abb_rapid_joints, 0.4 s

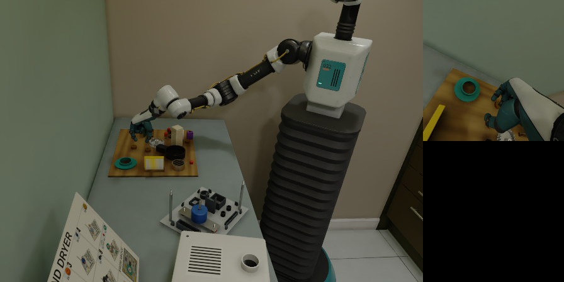R joints 13 47 80 13 -78 64, 430 -628 97, 0 0 -100, 36 -93 0, 18, tips 16 23 123, 16 70 124, 6 43 73, -10 41 65, -21 39 59. Torso joints 433. Base. Camera 1354 148 761, -79 -39 -48, -48 88 8
MoveAbsJ [12.6,46.9,80.5,13.0,-78.3,63.8], vmax, fine, tool0;
g_MoveTo 18.2;
Set_thumb [15.5,23.3,123.4];
Set_index [16.1,69.6,124.4];
Set_middle [6.0,43.3,73.3];
Set_ring [-9.6,40.5,64.8];
Set_little [-21.4,39.3,58.6];
Set_torso [433.4];
Set_base [0.0,0.0,0.0];

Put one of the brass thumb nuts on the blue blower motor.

MoveAbsJ [10.4,52.1,70.1,18.6,-68.3,62.4], vmax, fine, tool0;
g_MoveTo 19.6;
Set_thumb [15.3,21.5,123.9];
Set_index [15.7,72.0,125.2];
Set_middle [6.0,43.8,74.7];
Set_ring [-10.1,40.5,65.5];
Set_little [-20.5,38.9,58.9];
Set_base [0.1,0.0,0.0];
